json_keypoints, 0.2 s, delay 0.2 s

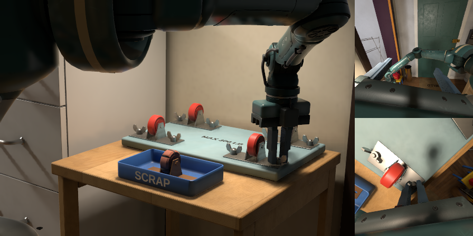R 540 -391 41, 0 1 -100, 55 -84 0, 15. L 400 -86 470, -26 -96 -7, -93 27 -26, 110. Base. Camera -588 -463 398, 94 24 -24, 25 -97 1
{"right": {"points": [538.9, -391.9, 161.4, 529.8, -376.0, 41.5, 549.2, -405.7, 41.3]}, "left": {"points": [431.8, 29.9, 478.8, 340.1, -67.9, 453.4, 460.5, -103.3, 487.4]}, "base": [0.0, 0.0, 0.000]}

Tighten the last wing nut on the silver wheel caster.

{"right": {"points": [538.2, -392.6, 164.4, 514.6, -362.5, 44.5, 564.3, -419.3, 44.3]}, "left": {"points": [431.8, 30.1, 478.8, 340.1, -67.7, 453.4, 460.5, -103.1, 487.4]}}
